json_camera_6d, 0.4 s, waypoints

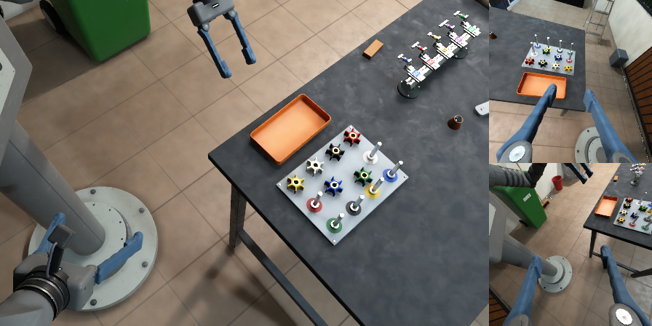R -251 119 721, 11 -34 93, 97 23 -3, 124. L -17 -234 1003, 43 85 31, -77 52 -37, 59. Camera 1846, 4 -45 -89
{"right": {"position": [-0.251, 0.119, 0.721], "rotation": [0.210, -0.909, -0.361, 0.972, 0.235, -0.027], "gripper": 0.124}, "left": {"position": [-0.017, -0.234, 1.003], "rotation": [0.478, 0.082, -0.874, -0.768, 0.523, -0.371], "gripper": 0.059}}

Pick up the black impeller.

{"right": {"position": [-0.251, 0.119, 0.721], "rotation": [0.209, -0.908, -0.363, 0.972, 0.235, -0.027], "gripper": 0.124}, "left": {"position": [0.124, -0.157, 1.037], "rotation": [0.619, -0.095, -0.779, -0.444, 0.777, -0.447], "gripper": 0.059}}
